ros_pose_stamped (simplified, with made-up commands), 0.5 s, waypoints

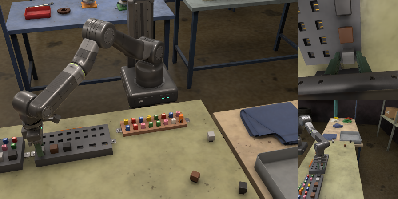R 507 -540 61, 0 1 -100, 100 -1 0, 36. Base. Camera 1478 -338 971, -78 18 -60, 23 97 0
pose: {position: {x: 0.5072, y: -0.5398, z: 0.0608}, orientation: {x: -0.712, y: -0.703, z: -0.004, w: 0.002}}
gripper: {position: 0.0364}
base: {forward: 0.0000, left: 0.0000, turn_left: 0.000}

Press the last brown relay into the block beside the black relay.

pose: {position: {x: 0.5142, y: -0.5242, z: 0.0913}, orientation: {x: -0.718, y: -0.696, z: -0.004, w: 0.002}}
